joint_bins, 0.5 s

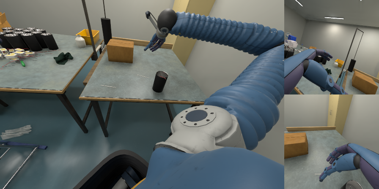R joints 54 111 -31 132 -116 82 -48, 521 -624 285, 56 6 -83, 5 -100 -3, 44, tips 15 5 144, 23 64 142, 6 64 142, -10 64 138. L joints 63 25 -27 126 40 -64 87, 687 -11 401, 24 -92 -32, -93 -13 -33, 116, tips 15 27 139, 24 -111 142, 6 -111 142, -9 -32 71. Torso joints 225. Camera 119 -67 507, 41 -58 -70, -74 -66 12

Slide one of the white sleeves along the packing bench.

97 105 126 105 116 128 63 56 128 139 128 128 122 126 128 124 127 128 126 128 129 128 128 128 128 128 128 255 128 128 128 128 128 128 128 128 128 128 128 128 127
